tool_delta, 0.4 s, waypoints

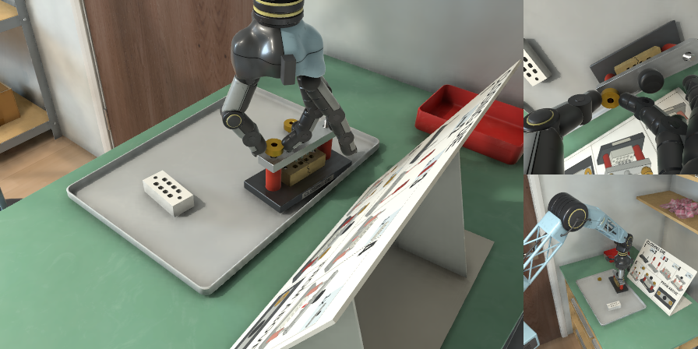R 19 432 614, -1 100 0, 98 1 20, 21, tips 0 -24 175, 30 98 175, 0 20 177, -30 98 175. Camera 538, 0 63 78, 100 0 0

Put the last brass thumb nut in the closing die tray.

R500500495500500500485t500514495i500496501m500480492r500500500
